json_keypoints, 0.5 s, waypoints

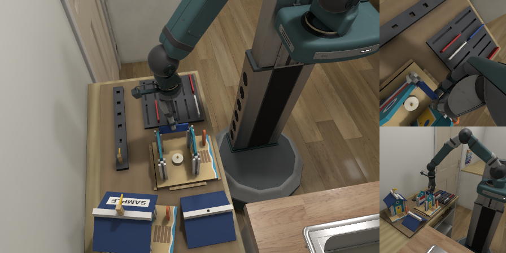R 225 -495 1014, 58 11 -81, -81 1 -58, 4, tips 15 36 124, 21 55 125, 4 55 125. Base. Camera 716 -543 1741, -54 11 -83, 19 98 1
{"arm": {"points": [155.5, -507.8, 1110.7, 235.1, -494.9, 1021.0, 215.6, -494.8, 1006.9], "thumb": [15.1, 36.1, 124.4], "index": [20.6, 55.1, 125.4], "middle": [4.4, 55.2, 125.3]}, "base": [0.0, 0.0, 0.000]}

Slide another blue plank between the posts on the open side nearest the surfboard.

{"arm": {"points": [162.6, -509.5, 1109.1, 240.4, -496.0, 1018.2, 224.1, -496.0, 1006.5], "thumb": [15.1, 38.5, 124.2], "index": [21.0, 53.5, 124.8], "middle": [4.4, 55.1, 124.8]}}
